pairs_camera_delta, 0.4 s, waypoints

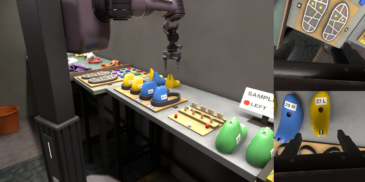R 228 -145 1242, 1 94 35, 75 23 -62, 81. L -324 -400 1357, 0 94 35, 83 19 -52, 110. Base. Camera 430, 0 -94 -35

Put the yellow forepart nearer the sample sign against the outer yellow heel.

R: position x=+3 y=+82 z=+31 rotation rx=+0.5 ry=+1.5 rz=+0.3 | L: position x=-1 y=+0 z=+0 | base forward=+0 left=+0 turn_left=+0.0
